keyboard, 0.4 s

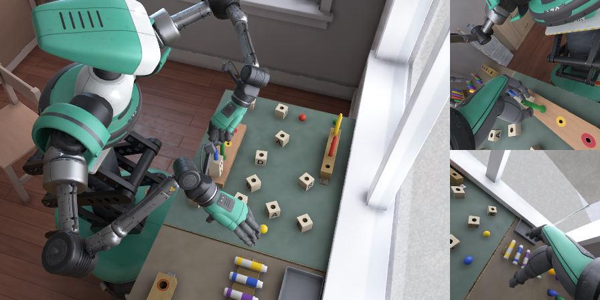R 27 983 557, 0 100 0, 95 0 -31, 96, tips 15 -12 123, 21 106 124, 4 106 125, -13 107 122, -28 104 102. L 1 1032 888, 1 100 1, 77 -1 64, 22, tips 15 -28 125, 24 -65 125, 6 -65 126, -10 -40 66, -22 -39 60. Base. Camera 1157, 1 78 63, 100 -1 0

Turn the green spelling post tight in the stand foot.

L> d2 s1 q44
